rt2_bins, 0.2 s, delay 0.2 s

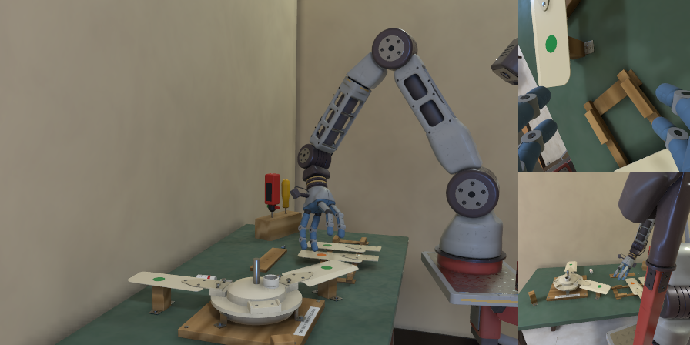R 686 0 903, -10 57 -82, 59 -63 -51, 99, tips 19 -58 147, 18 58 147, -18 58 147, -18 -57 147. Base. Camera 702 1385 1264, 11 -99 -13, -99 -11 0

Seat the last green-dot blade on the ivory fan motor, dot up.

0 114 91 124 96 133 93 54 128 128 128 128 128 128 128 128 128 128 128 128 128 128 128
